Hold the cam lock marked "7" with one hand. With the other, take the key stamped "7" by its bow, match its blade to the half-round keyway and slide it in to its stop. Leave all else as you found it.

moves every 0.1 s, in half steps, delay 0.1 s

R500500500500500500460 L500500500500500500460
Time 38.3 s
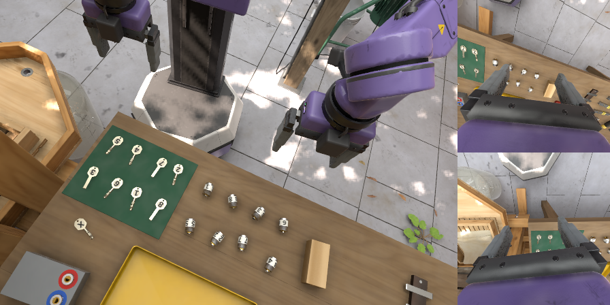C565 R469613352500600500597500476094e394538385 L552604303500600500597500477094e604541368

R504500498498502498460 L494502501500500500460
R511502495495504493460 L484506502500502500460
R521504490488506486465 L468514502500504500473
R534506486478510479500 L449522504500506500500
R545506481471514474500 L433528506500508500500
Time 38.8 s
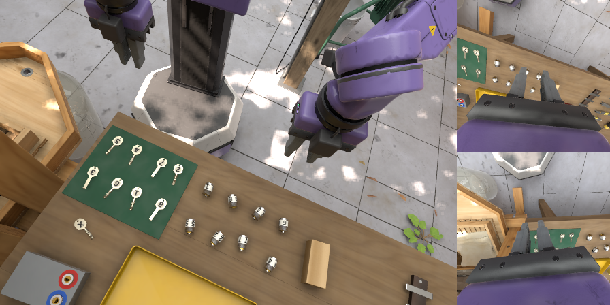C565 R472613351506600494596493474019e393540385 L547606303500600500597500475031e602539366

R551506478467516470500 L423532507500508500500
R555506476468516468500 L419534506500508500500e454490460
R555506474466516466500 L417536506500508502500
R555504474466518466500 L416536508500510502500
R555504476466518466500 L418536508500510502500
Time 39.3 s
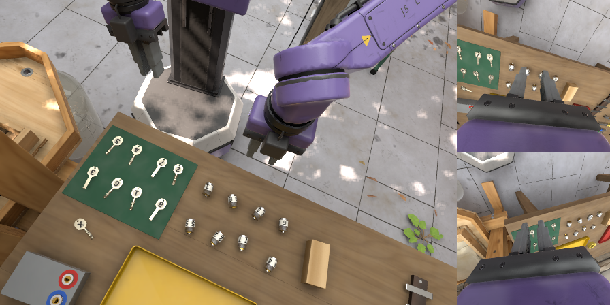C565 R481615346523593472589468468019e391543385 L532612304500600500595500470031e594537359

R555502478466518466500 L418536508500510500500
R553504478466516466500 L417536506500508500500e440502463
R553502476464516465500 L417536506500508502500e440506463
R553502476464516465500 L417536506500508502500e440510465
R553500476464516465500 L416536508500510502500e436508466
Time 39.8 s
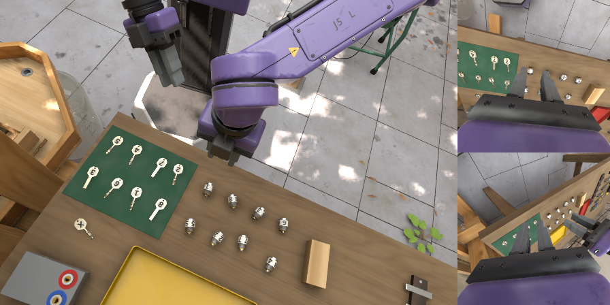C565 R494616341539574445572438469019e393548380 L514620305500600501593500463031e578537350

R553500478466516466500 L416534508498510502500e433510468
R551498478466518466500 L416536508498510502500e431512470
R551498478466518466500 L417534506500508502500e431516472
R551498478464518465500 L419536506500508500500e429520473
R549498478464518465500 L421536507500508500500
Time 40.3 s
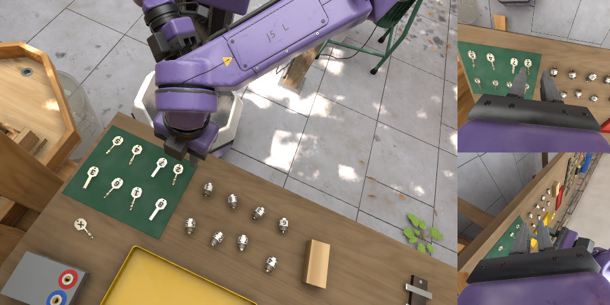C565 R504616336545548425552417479019e401559371 L496628307500600500590500457031e564539343

R549498482464516465500e569556462 L429538506500508500500
R544496483466516468500e568554468 L443536505500506502500
R538496486471514472500 L463534504
R529498489478512479500 L482528502
R519498492486506486500 L492516499
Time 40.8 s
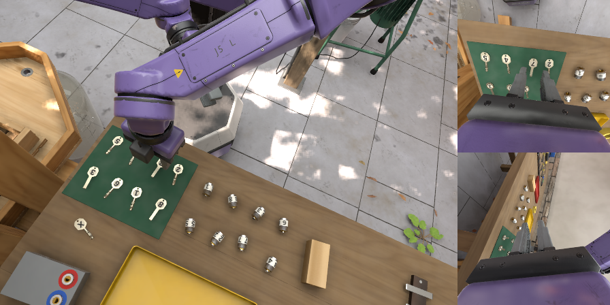C565 R513615332544520412531405494019e414568365 L485635308500600501589500454031e554544340

R510500497 L498508500
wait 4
L500500500
hold
hold
L500508500
L500516500
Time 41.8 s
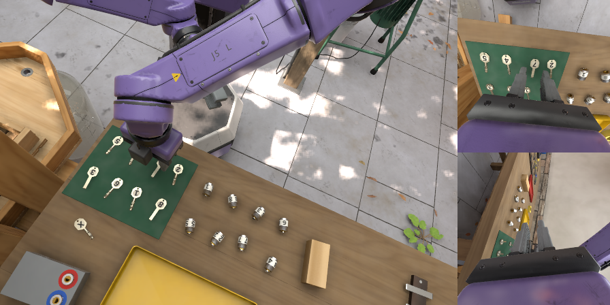C565 R514615332543516411528404497019e417570364 L485636308500600500589500454031e553545340

L500528498
L500536498498500500500
L500540498
L498536500
L500526500
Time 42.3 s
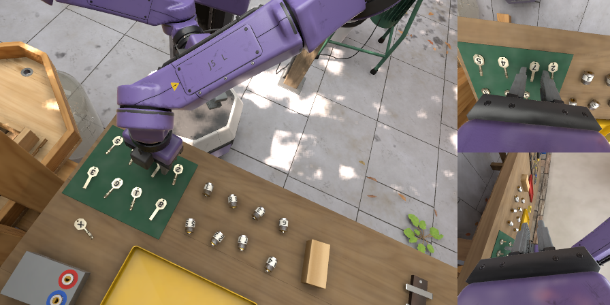C565 R514615332543516411528404497019e417570364 L485643307500600500589500454031e551548339

L500514500
hold
L500502500
L500502500500500500469
hold
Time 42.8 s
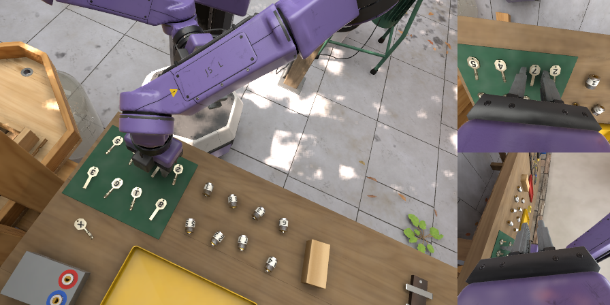C565 R514615332543516411528404497019e417570364 L485645307500600500589500454025e551548338

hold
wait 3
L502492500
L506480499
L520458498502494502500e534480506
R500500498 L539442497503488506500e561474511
